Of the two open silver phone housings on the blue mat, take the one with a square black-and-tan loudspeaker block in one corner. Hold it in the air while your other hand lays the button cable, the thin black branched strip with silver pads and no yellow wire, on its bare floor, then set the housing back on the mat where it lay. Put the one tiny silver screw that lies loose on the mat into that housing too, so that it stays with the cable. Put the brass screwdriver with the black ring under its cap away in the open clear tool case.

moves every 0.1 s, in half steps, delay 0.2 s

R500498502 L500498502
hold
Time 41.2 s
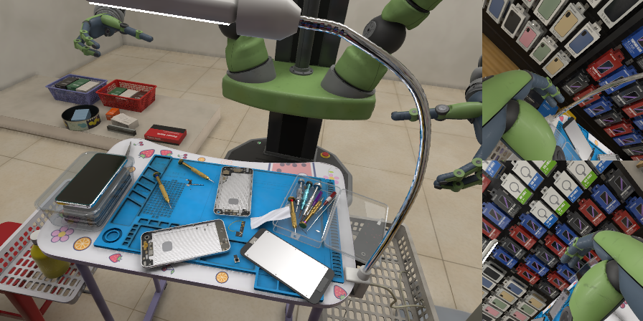C538 R433561430574518436435496424118t515472641i524610644m506610644e450480524 L577575352408536487475471592118t515527641i523390644m506390644e645484448

hold
hold
Ri501500500
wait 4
R502500502t500501500 Lm500501500
R507502496497496505500t500506502i500494500m500494500 L495500503495506497500t500496502i500505500m500505500
R514506491496490509500t500509502i500488500m500488500 L487500505492512493500
R527512482492478518500t500509501i500488500m500488500 L471502506485524489500i500505500m500505500
R537518474487468527500t500506500i500495500m500495500 L455502510478536482500t500497501i500501500m500501500
R548522465485458536500t500504500i500497500m500496500 L441502513471546480500t500492503i500504501m500502500
R555526460482454541500t500507502i500496500m500496500 L434502516466552477500t500498500i500502500m500502500
R558526457481450543500t500502500i500498500m500498500 L432504517466556475500t500495501i500504500
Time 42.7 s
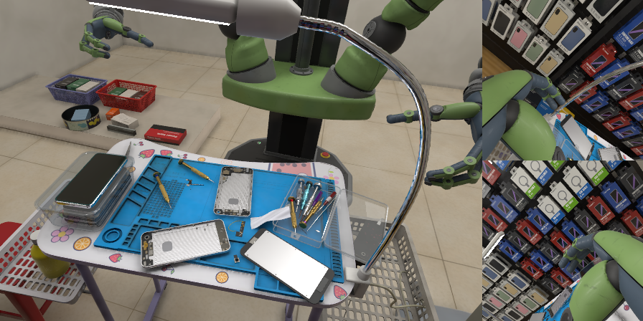C538 R437563427579523443444488418100t515483643i524598644m506599644e446483521 L572576354409541495485479597113t515522643i523395644m506395644e644485445

R562528456481450543500 L428504517464558473500t500490502i500507500m500504500
R562528456481450545500 L428504517464558473500t500502499i500500499m500501500
R564528456481450545500 L426504518464558473500i500498500
R564526456481450545500 L425504520464556473500
R566526455481450545500t500502499 L425504520464556473500
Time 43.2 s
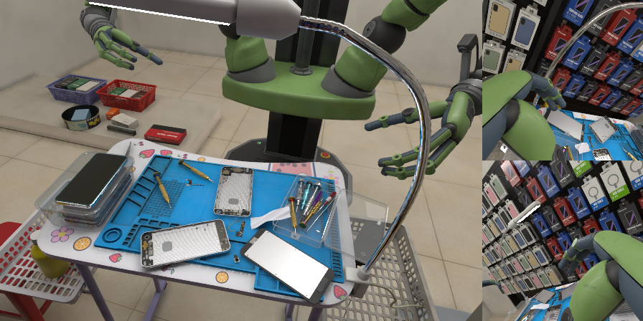C538 R449570420585540465479466408098t515483645i524596644m506596644e440487512 L560578357419557515519501598101t515515644i523401644m506399644e641488439

R566526455481448543500 L425502520463556471500
R568526457479448543500 L425504522463558471500
R567528457481450545500 L425504522465558471500
R568528457479450545500 L423504525466558473500
R568528457481450545500 L423504525464556473500
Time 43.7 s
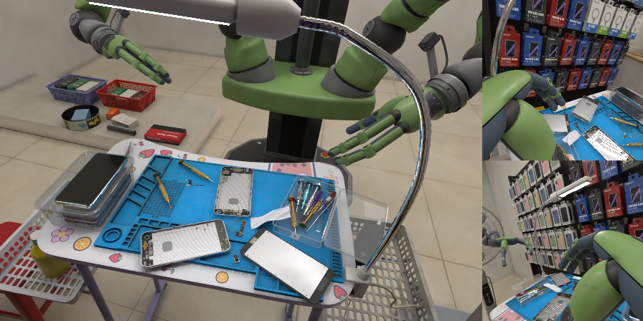C538 R460576413578561487520455413096t515485643i524596644m506596644e437491502 L547580362439575526554515583108t515520643i523398644m506398644e634489433

R571528458481450545500 L421504525464556473500
R571528458481450545500 L421504525464556473500
R571528458481450545500 L421504525464558473500
R573528460479450543500 L424506526466558473500
R573528460481450543500 L424506528464558473500
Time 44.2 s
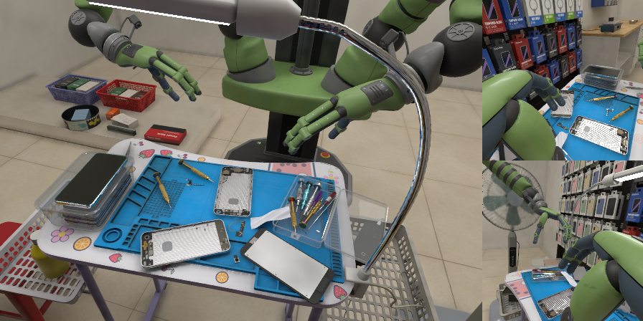C538 R472583406560580501559457431096t515485643i524596644m506596644e439493492 L534582366464590525583519553108t515520643i523398644m506398644e623490428

R574528462481450545500 L424506528464556473500
R574528462481448545500 L422508529464556473500
R574528462479448545500 L422512527466554475500
R574530462479450543500 L423520525470550476500
R572536462480454541500 L426534516475538481500
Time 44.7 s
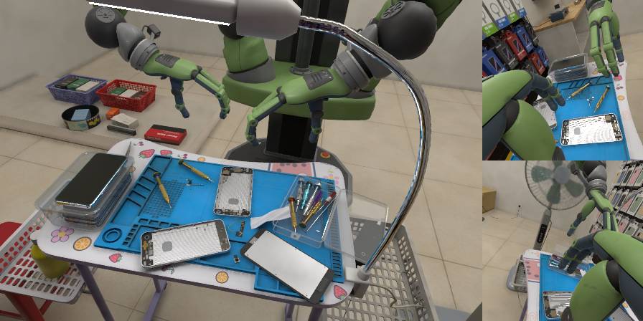C538 R484589399534594505587471460096t515485643i524596644m506596644e445494481 L521584370487598513598511516108t515520643i523398644m506398644e609491426

R572544464483460536500 L430546507483528485500
R566554463488468529500 L441548500
R560562467492478520500 L456542497
R547558472 L475528497
R534548478
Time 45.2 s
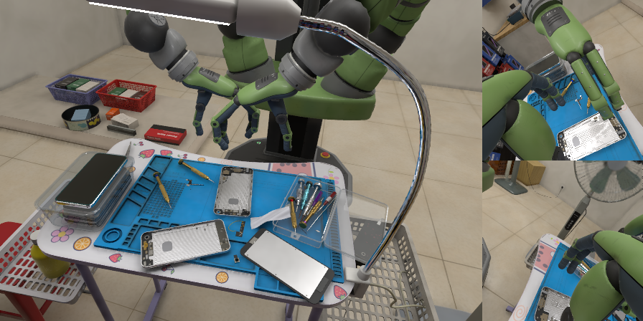C538 R496598391510600501599491488096t515485643i524596644m506597644e453496469 L508591371500600501600500493108t515520643i523398644m506398644e596495423

R520530488 L494504501
R511516494
hold
hold
hold
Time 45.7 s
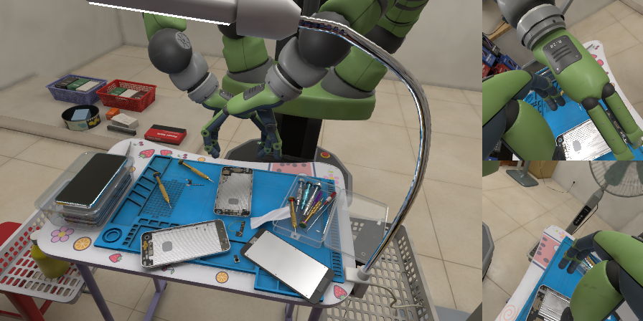C538 R501605388506600500600494492096t515485643i524596644m506597644e455500464 L506594371500600501600500492108t515520643i523398644m506398644e595497422

hold
hold
hold
R501496504 L502496502
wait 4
R502506502
R502516500
R504534499
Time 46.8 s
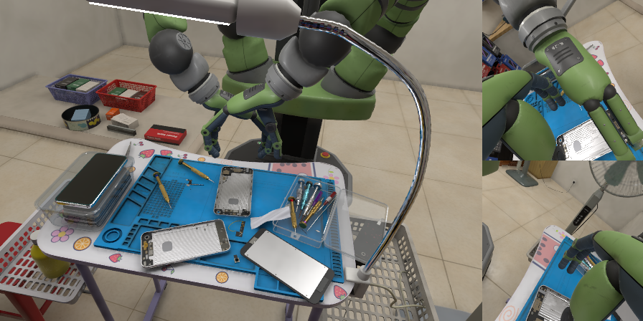C538 R501605388506600500599494492096t515485643i524596644m506597644e455500464 L506593371500600501600500492108t515520643i523398644m506398644e595497422

R504548499
R504556499
R502554502
R502542502
R500530502
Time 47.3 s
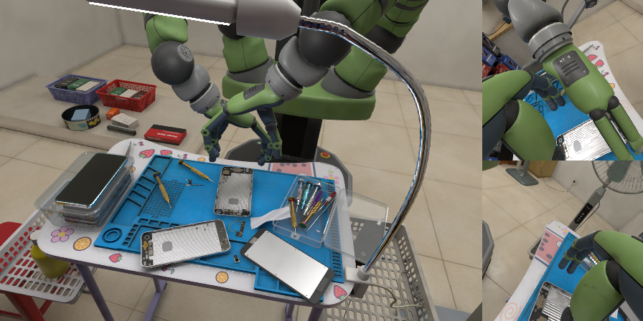C538 R501613388506600500599494492096t515485643i524596644m506597644e454504460 L506593371500600501600500492108t515520643i523398644m506398644e595497422

hold
hold
hold
hold
hold
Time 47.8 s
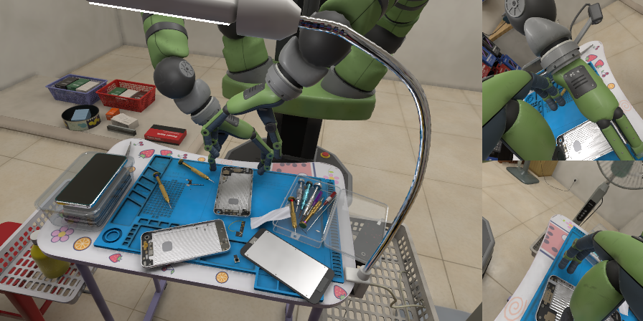C538 R501617388506600500599494492096t515485643i524596644m506597644e453506459 L506593371500600501600500492108t515520643i523398644m506398644e595497422

R502500502
hold
R502502502
hold
R500502502
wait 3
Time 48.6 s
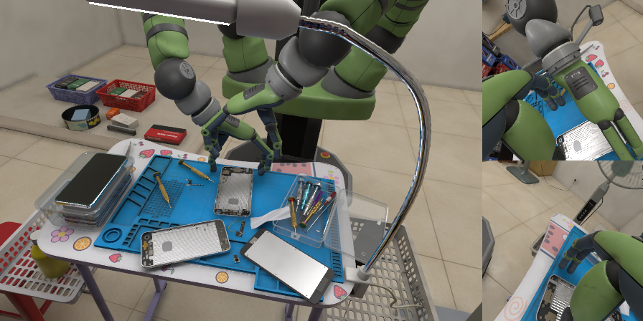C538 R501618388506600500599494492096t515485643i524596644m506597644e453506458 L506593371500600501600500492108t515520643i523398644m506398644e595497422

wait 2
R500500500
R500502500
hold
R500502502
hold
R502500502
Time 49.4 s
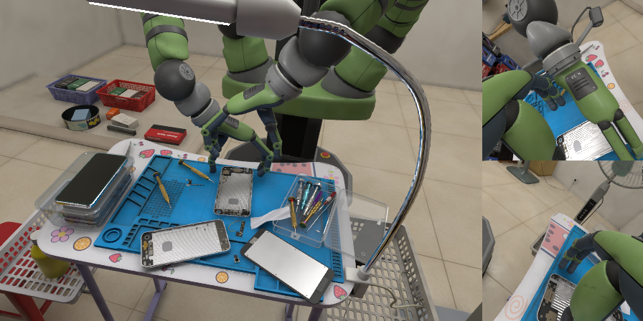C538 R501619388506600500599494492096t515485643i524596644m506597644e453506458 L506593371500600501600500492108t515520643i523398644m506398644e595497422

hold
Rt500501500
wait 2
Rt500502503i500495500m500494500
Rt500512502i500489500m500489500
Ri500488500m500488500
Rt500512500i500488500m500488500
R502502502500498498500t500505499i500488500m500488500
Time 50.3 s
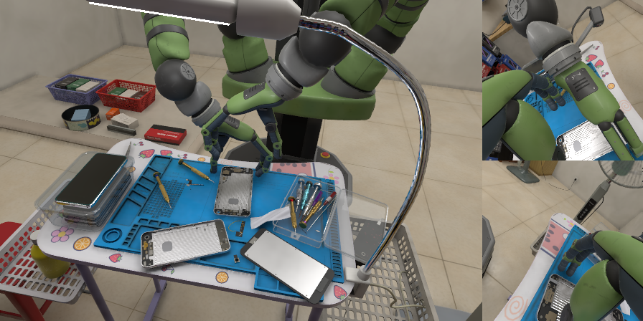C538 R501619388506600500600494492082t515489644i524587644m506587644e453506458 L506593371500600501600500492108t515520643i523398644m506398644e595497422

Rt500507499i500490500m500490500
Rt500506499i500495500m500501500
Rt500497500i499500500m500499500
Rt500500501i499498499m500497499
Rt500503502i499496499m500495499
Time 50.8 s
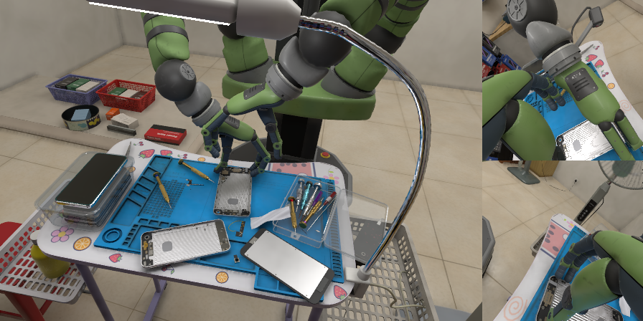C538 R501619388506600500600494493070t515493644i524577644m506580644e453506458 L506593371500600501600500492108t515520643i523398644m506398644e595497422

Rt500506502i500496499
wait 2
R498500502500500498500 L500504502t500498500m500501500
R496498501499500494500 L498510502t500493501i500504500m500502500
R494496501499500486500 L494522501t500498500i500501500m500501500
R492492502498500480500 L490532502498498500500i500501500m500501500
R490490502498500474500 L488542503t500503499
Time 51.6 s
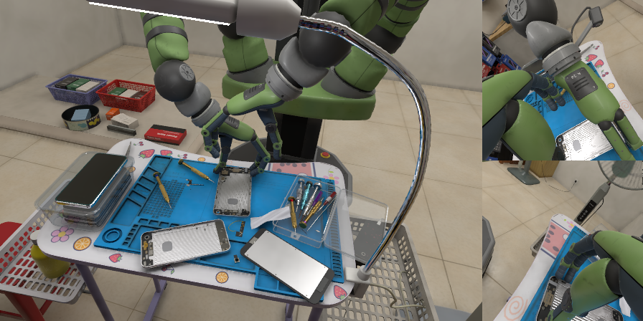C538 R501619388508600500599492493070t514492644i524576643m506578644e452507458 L506594371500600501600500492102t515516643i523400644m506399644e595497421

R488490503498500470500i499496500m500495499 L488548503
R486490503497500468500 L488554503500498500500t500501500
R486490503497500468500 L490556502
R488492503497500468500 L492558502500498500500e479528480
R488492503498502470500 L492560502
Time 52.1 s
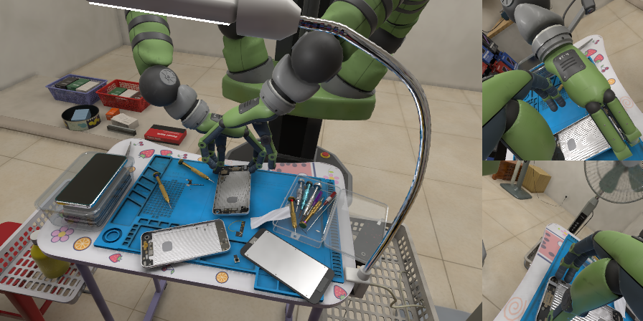C538 R500617388524597498597476493070t514492644i523576644m506578644e443513460 L503603371500600500600500494104t515519643i523399644m506399644e592501418

R490494502498502474500 L494556501
R492496502498500480500 L492552502
L490544502
L488536503
L490526502
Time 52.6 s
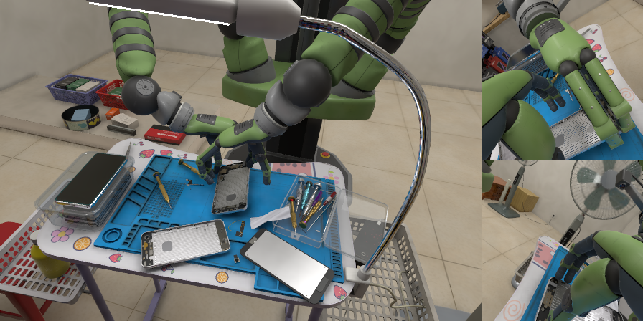C538 R499615388539592497592460493069t514492644i523575644m506577644e437518462 L502613371500600500600500494105t515519643i523399644m506399644e589506415

L492516502
L496510501
hold
hold
hold
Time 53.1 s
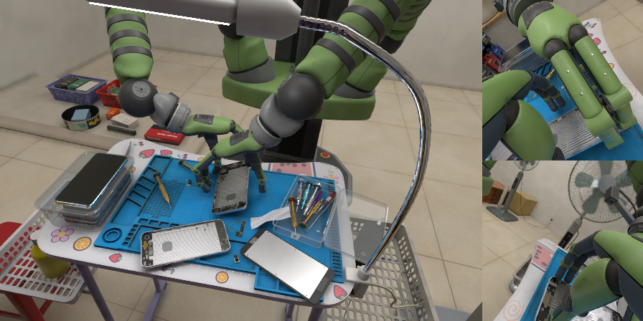C538 R499615388541591497591459493069t514492644i523575644m506577644e436518462 L500618371500600500600500494105t515519643i523399644m506399644e588508413

hold
Lt500496502i500505500m500506500
Lt500493502i500511500m500511500
Lt500489500i500511500m500512500
Lt500492499i500511500m500512500
Lt500495499i500512500m500512500
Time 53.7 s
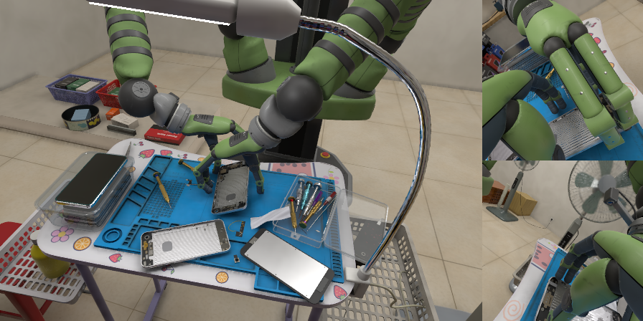C538 R499615388541591497591459493069t514492644i523575644m506577644e436518462 L500618371500600500600500494088t515512645i523409644m506409644e588508413

Lt500495501i500512500m500512500
Lt500493499i500512500m500512500
Lt500491499i500512500m500512500
Rt500507502i500497499m500496499 Lt500503499i500499500m500499500
Rt500503500i500499499m500498499
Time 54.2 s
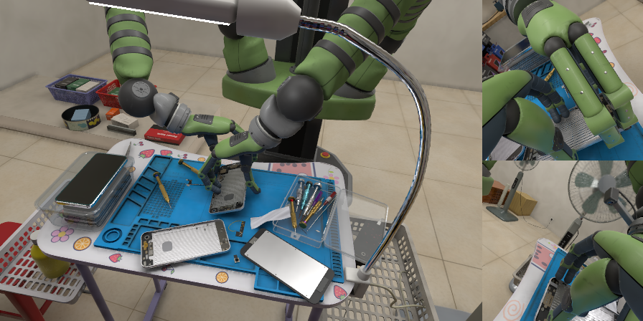C538 R499615388541591497591459493069t515492644i523575644m506577644e436518462 L500618371500600500600500494066t515506644i523426644m506426644e588508413

hold
Rt500503500i500499500m500499500 Lt500498500i500502499m500502499
Rt500504501i500498500m500498500 Lm500504500
Rt500507502i500496500m500496500 Li500505500m500505500
Rt501508502i500496500m500495500 Lt500493501i500504500m500504500
